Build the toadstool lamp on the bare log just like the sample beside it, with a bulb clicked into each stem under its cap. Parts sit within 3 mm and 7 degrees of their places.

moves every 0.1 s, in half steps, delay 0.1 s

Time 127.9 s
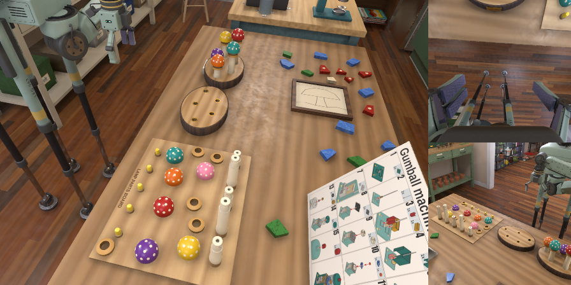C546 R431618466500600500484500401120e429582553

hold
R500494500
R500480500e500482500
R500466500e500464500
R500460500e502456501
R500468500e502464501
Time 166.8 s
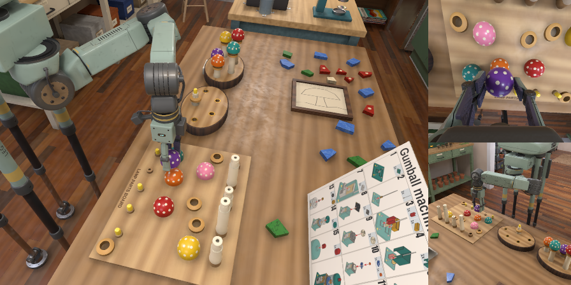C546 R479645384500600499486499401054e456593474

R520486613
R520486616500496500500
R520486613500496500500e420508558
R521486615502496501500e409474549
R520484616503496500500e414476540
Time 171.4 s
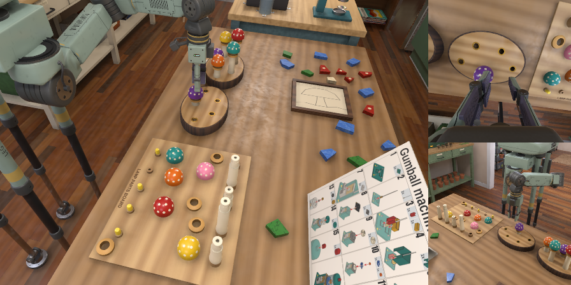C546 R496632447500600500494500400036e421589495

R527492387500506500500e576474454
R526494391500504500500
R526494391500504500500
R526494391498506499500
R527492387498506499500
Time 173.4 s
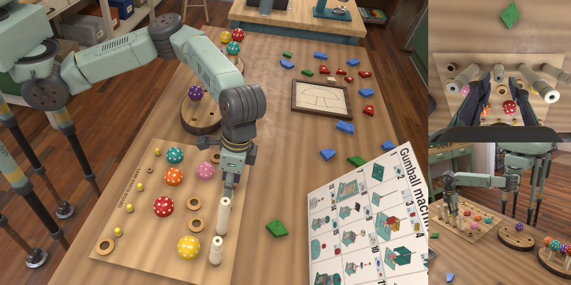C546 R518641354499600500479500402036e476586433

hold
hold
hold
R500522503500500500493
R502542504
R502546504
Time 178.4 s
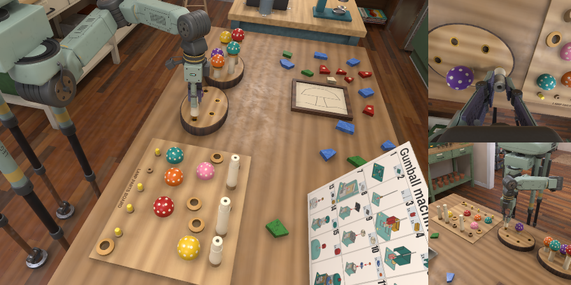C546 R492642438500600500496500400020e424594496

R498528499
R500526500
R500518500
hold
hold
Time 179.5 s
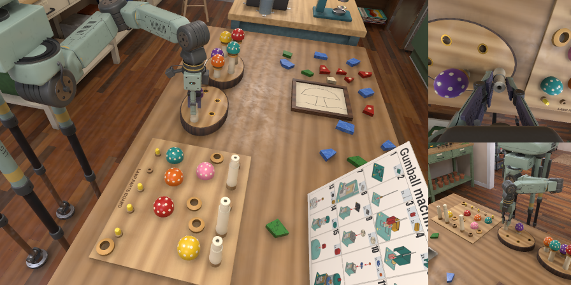C546 R492648438500600500496500400029e424597497

R500500500
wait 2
R500476500500500500527
R501448498
R506428487500496500500
R516428469500490500500
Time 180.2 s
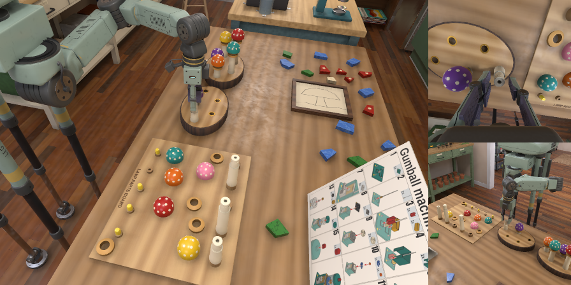C546 R492642438500600500496500400040e424595496

R531456442500484500500
R540494421500482500500
R544528414499480502500
R542542415500480500500
R541550417500480500500
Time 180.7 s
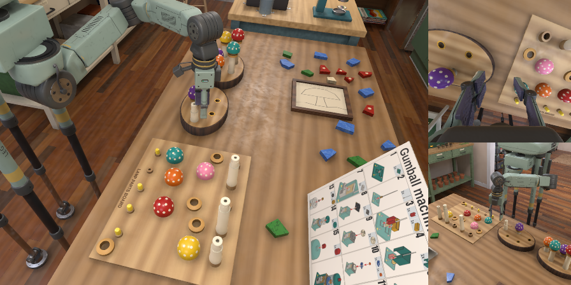C546 R501637421499600500512500401056e438588487

R540554419498482499500
R539560423498480499500
R534562432500482497500
R524558450500486497500e540514465
R516550469498492499500
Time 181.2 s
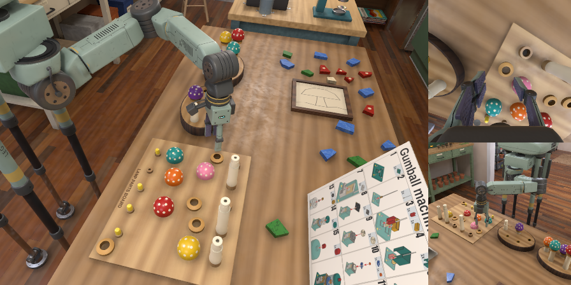C546 R510652401500600500528500404056e455591474

R507536488
R503520497
R500508500
hold
hold
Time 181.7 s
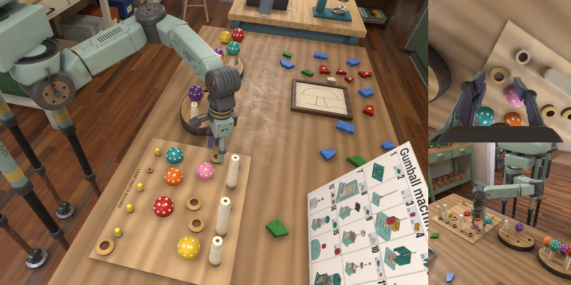C546 R512658398500600500530500405056e459594471

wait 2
R502516501500500500493
R500532503
R500534503
R502524501
R500512500
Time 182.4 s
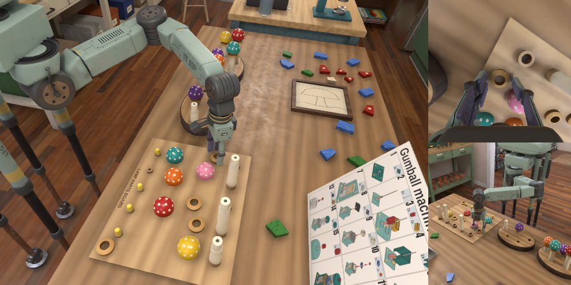C546 R512663399500600500530500405049e459596472

hold
hold
hold
R500500500500500500483
hold
hold
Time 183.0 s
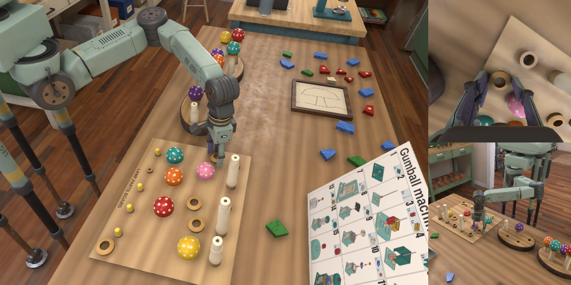C546 R512665399500600500530500405048e459597472

hold
hold
hold
hold
hold
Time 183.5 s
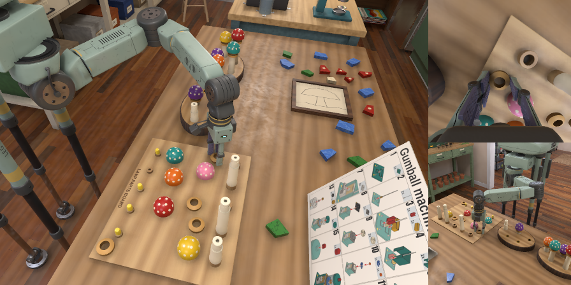C546 R512665399500600500530500405040e459597472

R500496500
R500488500
R499472504
R495454512500504500500
R487438528500510500500
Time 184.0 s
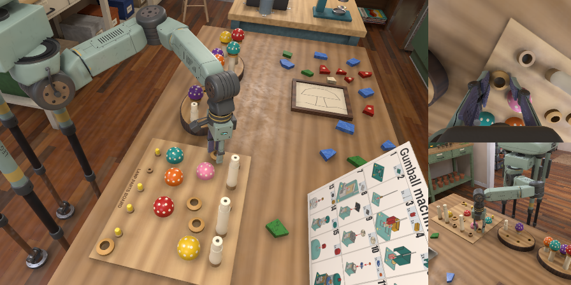C546 R512661399500600500530500405039e459596472

R476428547500518500500
R466430565501520498500
R458438575502520494500
R454446582502520491500
R453452583502520491500
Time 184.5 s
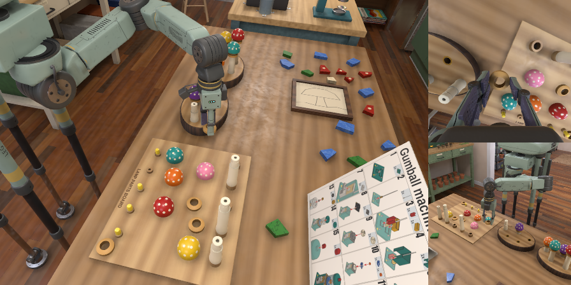C546 R504644414504600500514500401039e446589482

R453458586501520490500
R453464586502520488500
R458480577502516488500
R469502558501512490500
R482518534501506493500
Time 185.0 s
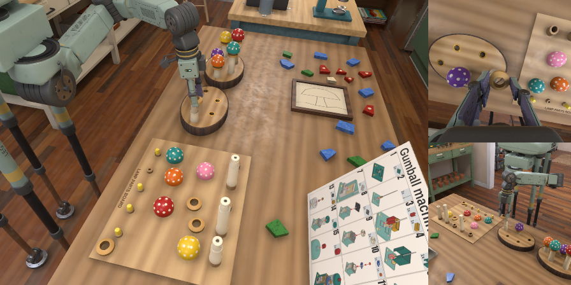C546 R492636436515599499497500400039e418592497

R493520515
R497514503
R500508500500500500500
hold
hold
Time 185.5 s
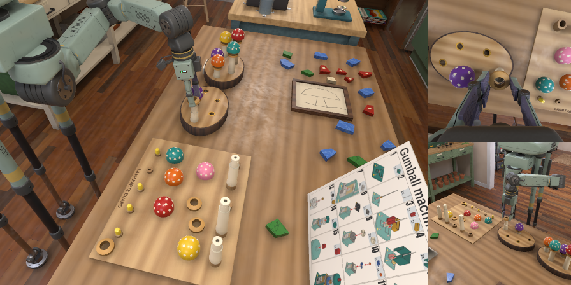C546 R491639438517599500496500400039e415594499

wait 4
R500502500
R500504500
R500508500499500502500
R500508500
R500508500
R506504500
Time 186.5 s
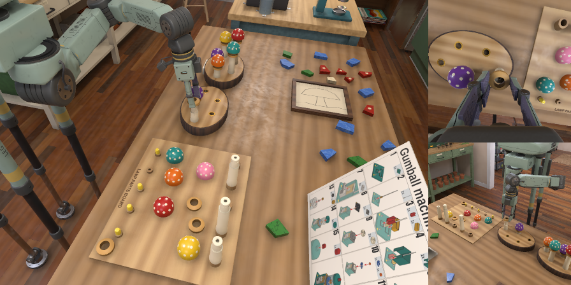C546 R491640438516599499496500400039e415595499

R507502501500500503500
R506502500501500508500
R501504498500500513500
R501506498501500517500
R502506501501500517500
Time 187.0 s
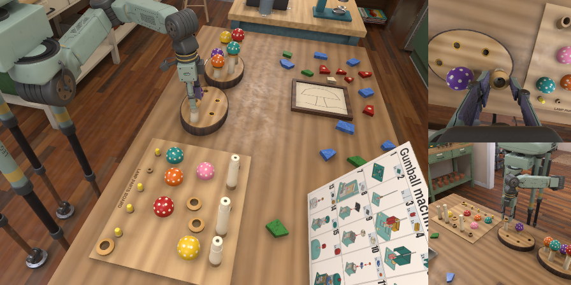C546 R492641438510600499496499400039e419594497

R502508501501500517500
R500510500501500511500
R501510498
R500510500
R500512500
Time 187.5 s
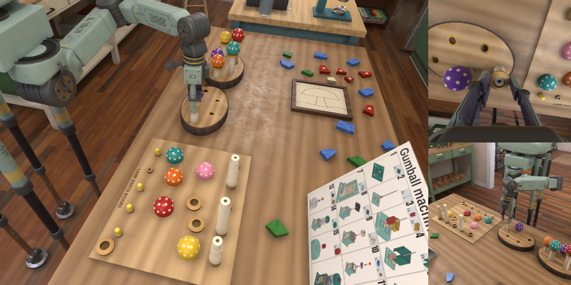C546 R492643438500600500496500400039e424594496

R500512500
R500510500
R500510500
R500512500
R500512500
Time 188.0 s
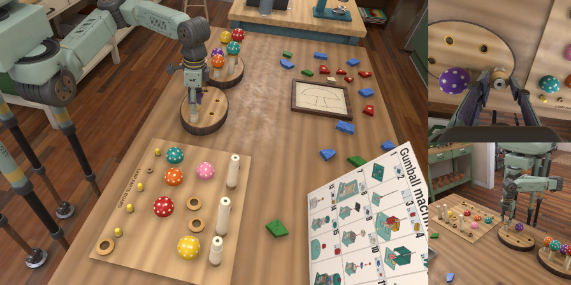C546 R492646438500600500496500400039e424595496

R500510500
R500508500
hold
hold
R500502500500500500512
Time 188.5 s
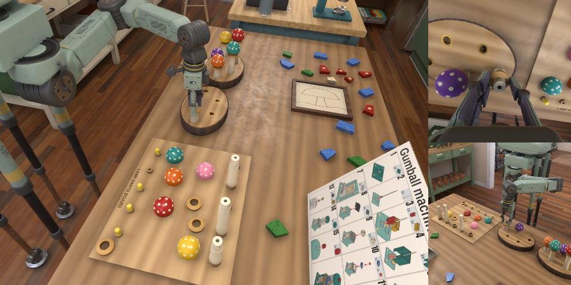C546 R492648438500600500496500400039e424596496

hold
hold
hold
hold
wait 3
R500476500500500500476
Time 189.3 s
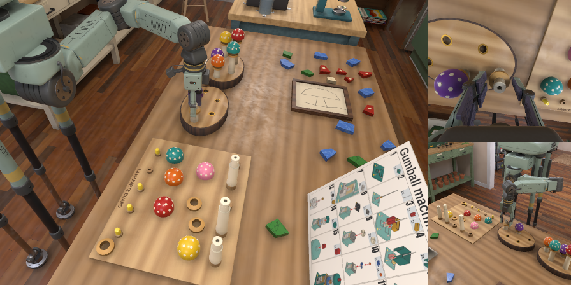C546 R492648438500600500496500400052e424596496

R498448496
R490424484500502500500
R483422465500504500500
R470446436500506500500e514456480
R457480411500506500500
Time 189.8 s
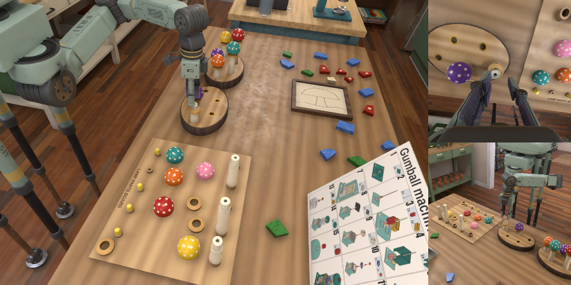C546 R490635435500600500495500400029e424589494

R450510401500508500500
R449526397499508502500
R450534398499506502500
R450536398499506502500
R450538401500508500500e569502459
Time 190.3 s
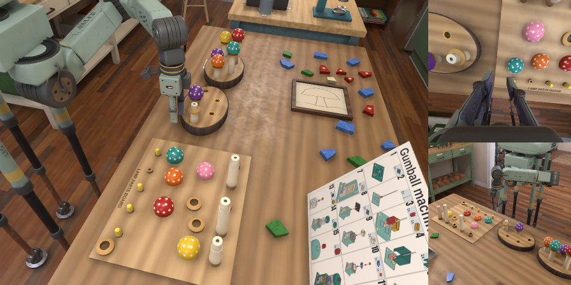C546 R478636410500600500489500401028e434584488

R450538398499508502500e581516451
R452536399499506502500e582512441
R452536399497506500500e576498428
R452538402498506499500e574496421
R452540408498508499500e581524416
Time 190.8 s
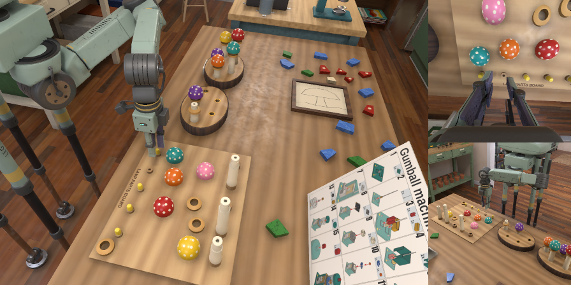C546 R466646384500600501483501401028e453584473

R464542425499506502500e569534427
R476540448e545524446
R486528473e522512471
R495516490498502499500
R500508500
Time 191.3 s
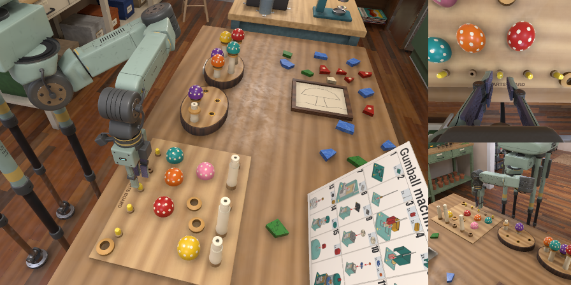C546 R457655367500600501479501402028e468588457

hold
hold
hold
hold
R502514501500500500493
R502528501
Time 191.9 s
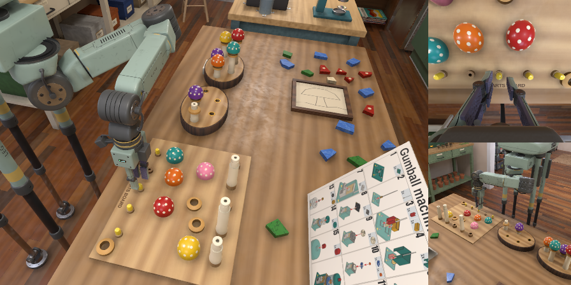C546 R457657367500600500478500402028e468589457

R502530501
R500522500
hold
R500504500
hold
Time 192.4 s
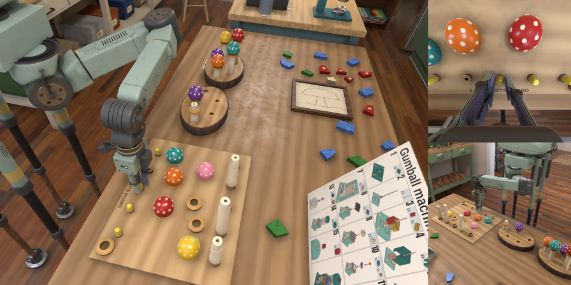C546 R457662367500600500478500402021e469591457

R500500500
R500500500500500500479
hold
hold
hold
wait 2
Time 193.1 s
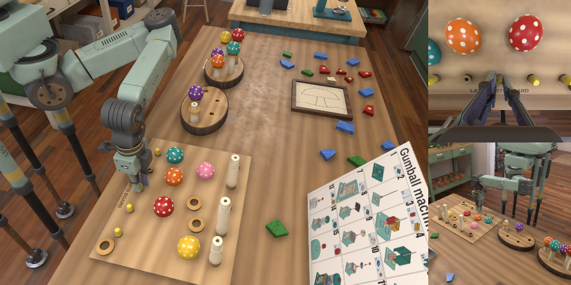C546 R457662367500600500478500402012e469591457

hold
hold
R500498500
R500486500
R502472504
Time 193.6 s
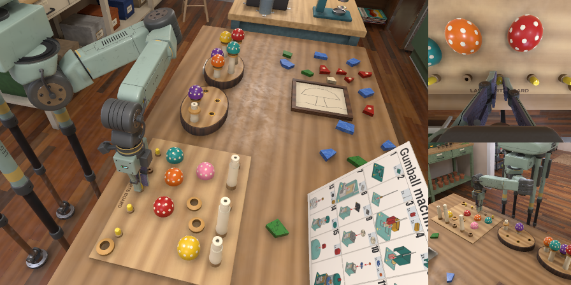C546 R457662367500600500478500402011e469591457

R510458519500498500500
R519448540500496500500
R532448564500494500500
R541452582500494500500
R546462594502494501500
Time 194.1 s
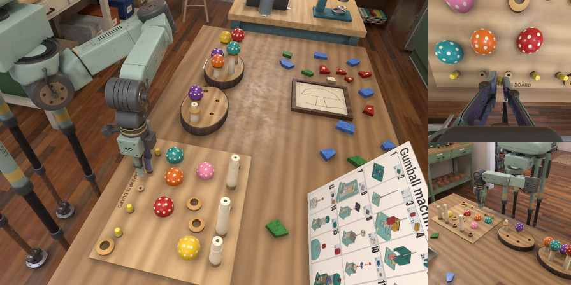C546 R461651375501600500481500402011e462588466

R547466600502492501500
R550468599502492501500
R548470598502492501500
R548470598503494500500
R548472598501494498500
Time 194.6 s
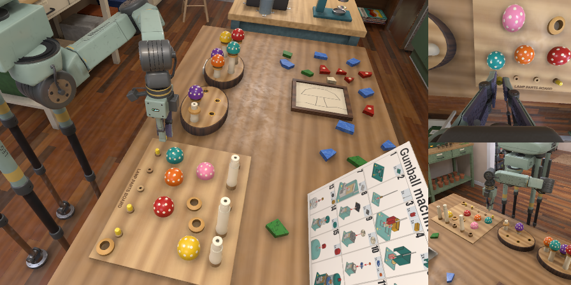C546 R473642400499600499487499401011e444593485

R548470595501492498500e437482531
R548470598501492498500e434462523
R548472598503492500500e448476519
R546478594501494498500e464498514
R539492578501496498500
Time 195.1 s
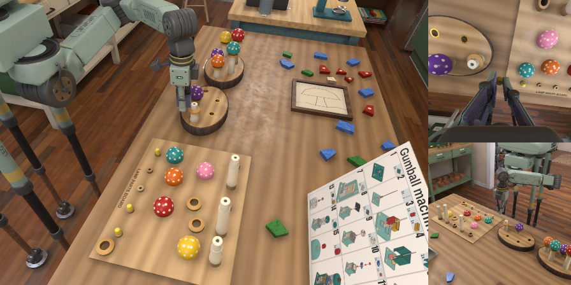C546 R487634428499600499494499400011e426591494

R529504559501496498500
R514512530
R505514510
R501510498
hold
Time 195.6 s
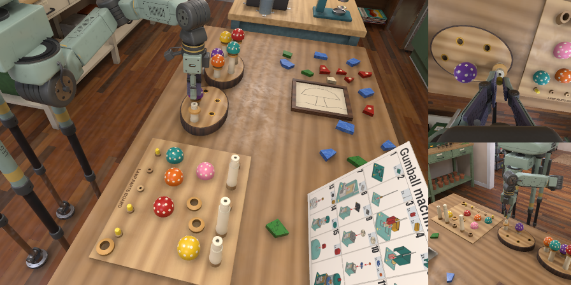C546 R492635438500600500496500400011e424593495

hold
R500500500
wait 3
R500510500
R501518498
R501520498
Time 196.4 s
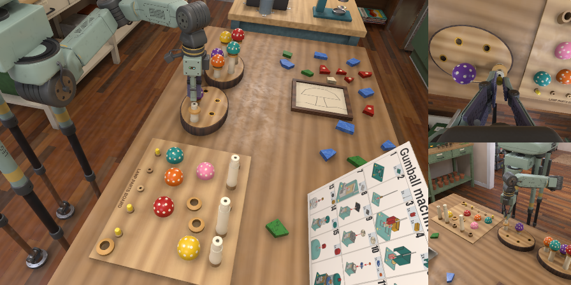C546 R492636438500600500496500400011e424593495

R500518500
R500520500
R500524500
R500530500
R500540500
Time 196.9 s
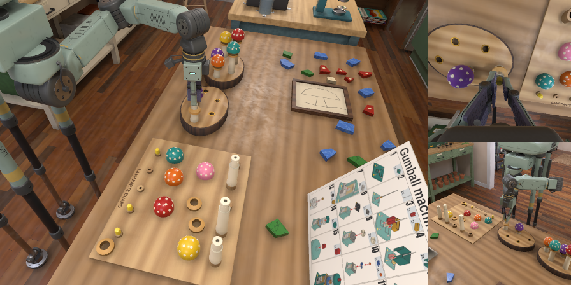C546 R492640438501600500496500400011e424595496

R499542502
R500534500
R500512500
R500496500
R499492502
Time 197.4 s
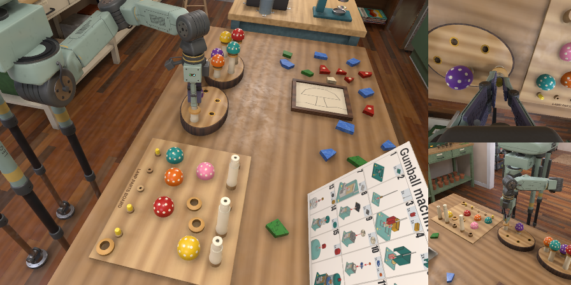C546 R492641438500600500496500400011e424596496

hold
R498496499
R500498500
R500498500
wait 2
R500500500500500500510
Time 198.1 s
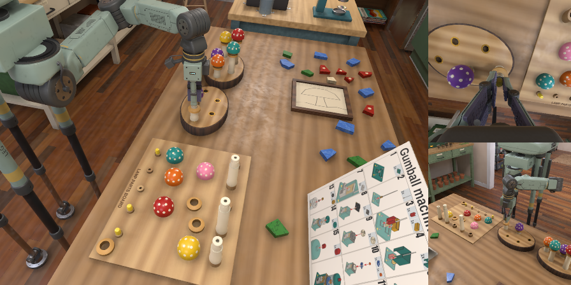C546 R492640438501600500496500400011e424596496

hold
hold
hold
hold
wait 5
R500488500500500500540
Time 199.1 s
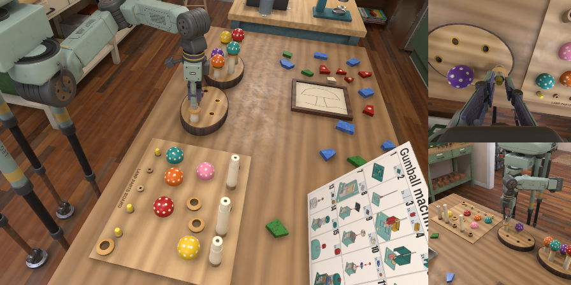C546 R492640438500600500496500400021e424596496

R500474497502500501540
R497458482500500500540
R492454459500500500540
R486474433500500500535
R482500409e542474472
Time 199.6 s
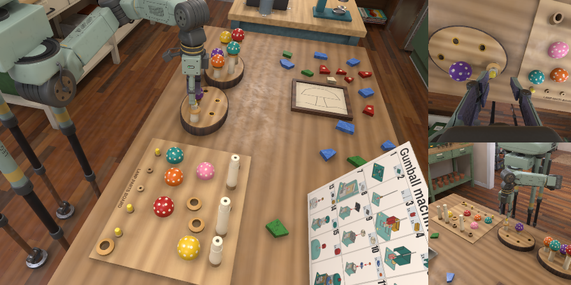C546 R491632433500600500496500400048e426591494

R480522400
R479532398499500502500
R479536401
R480538400
R480538400
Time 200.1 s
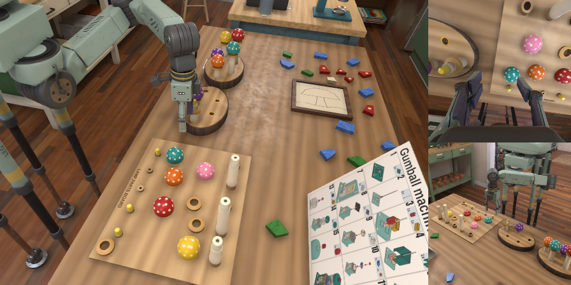C546 R486638407500600500496500400070e440587486

R480538400
R479540404
R483542412e557498441
R487542429e545500449
R490538450
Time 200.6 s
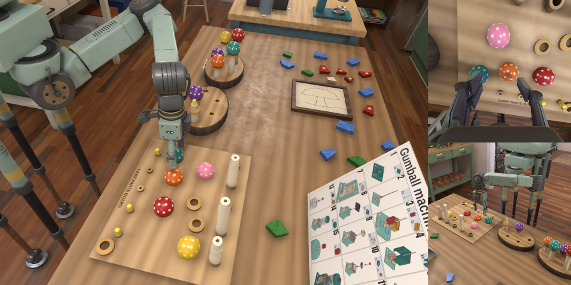C546 R481649382500600501496500400070e457586471

R495526475
R498516493
hold
hold
hold
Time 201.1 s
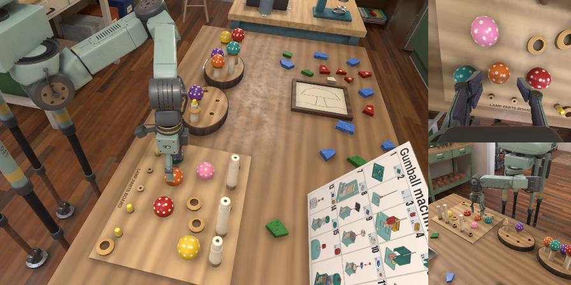C546 R480654378500600500496500400070e461587466

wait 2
R502528501500500500493
R500554503
R500558503
R500540500
R500522500
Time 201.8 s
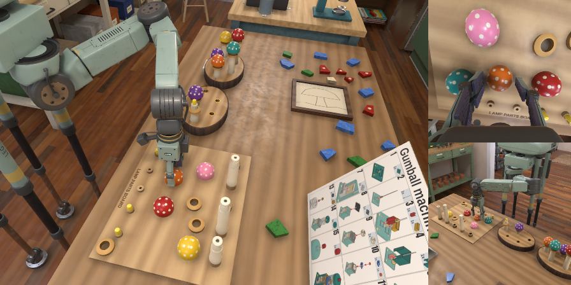C546 R480662378499600500496500400063e462591466

hold
hold
hold
R500500500500500500486
hold
hold
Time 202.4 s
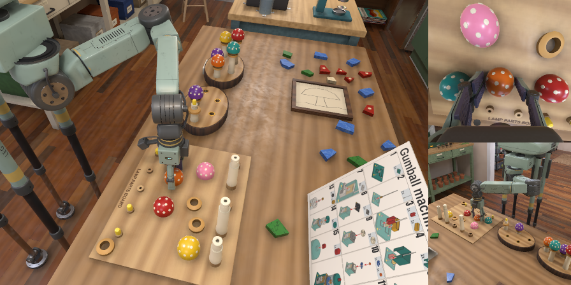C546 R480665378500600500496500400061e463593466

hold
hold
hold
R500496500
R500488500
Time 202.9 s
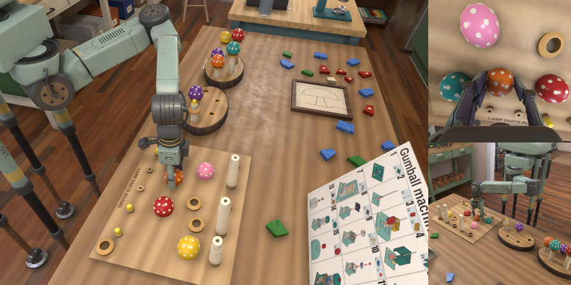C546 R480665378500600500496500400054e463593466

R502472501
R502452504
R502430513
R505414528
R508414546
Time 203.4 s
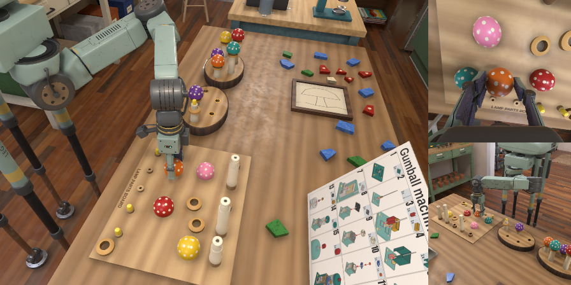C546 R480653380500600500496500400054e460588467

R513424566
R517442579
R519458592
R520472600
R521478602e438512552
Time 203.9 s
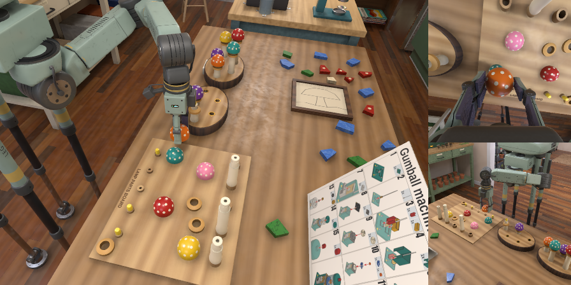C546 R484637399500600499496499400054e447585479

R521482602e439508545
R520484600
R520486603
R520488600
R519496589
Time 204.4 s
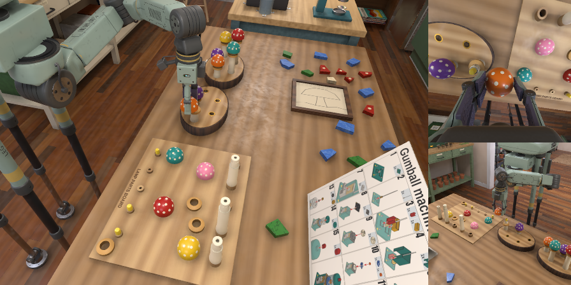C546 R490633426500600499496499400054e432589491

R514506567
R508514543
R503514518
R502510504
hold
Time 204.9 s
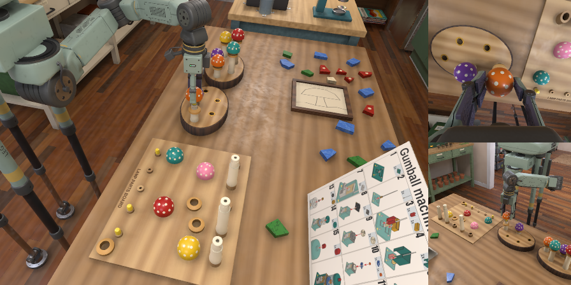C546 R492635438499600500496500400054e425593495

hold
R500500500
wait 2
R500514500
R500528497
R500536497
R500532500
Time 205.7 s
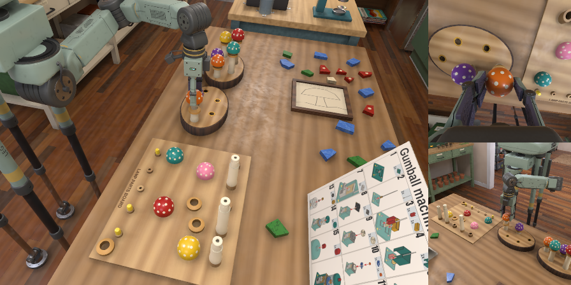C546 R492638438500600500496500400054e425595496

R500526500
R500520500
R500512500
hold
hold
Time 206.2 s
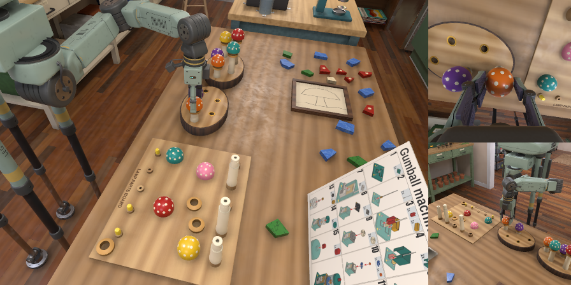C546 R492643438500600500496500400054e425598496

R500500500
hold
hold
hold
R500500500500500500512
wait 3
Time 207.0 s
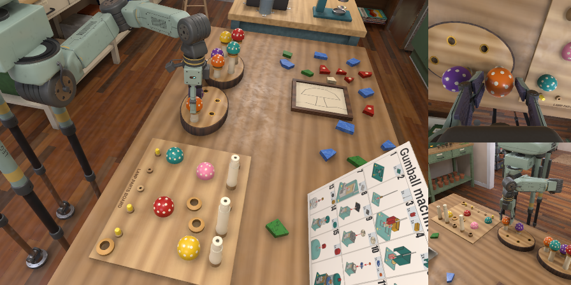C546 R492644438500600500496500400065e425598496

hold
hold
R500478500500500500470
R501452498
R504432477500502500500
R507428451
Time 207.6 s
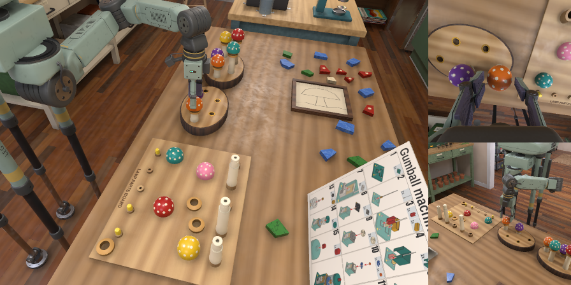C546 R492637437500600500496500400056e425595496

R512442424500504500500
R514462402500504500500
R516480391500504500500
R517488386500504500500
R517494386500504500500e570474436
